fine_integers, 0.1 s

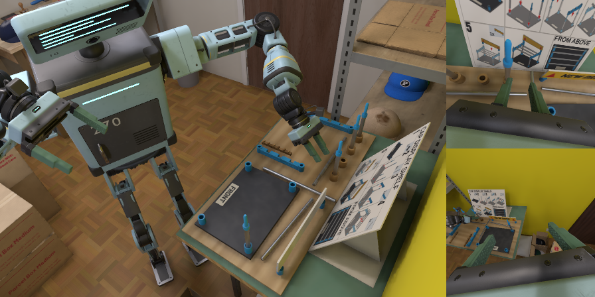R 447 -101 510, 61 56 -57, 70 -71 5, 110. L 458 532 130, 69 19 -70, 27 -96 1, 35. Base. Camera 1010 -37 937, -66 27 -70, 47 88 -10
44680,-10060,50974,-23317,-9933,-12586,11000,45844,53201,12974,-27849,-3820,-11649,3469,0,0,0

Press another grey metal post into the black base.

44685,-10054,50973,-23321,-9934,-12585,11000,46237,56626,12974,-27804,-3938,-11630,3469,3,2,0
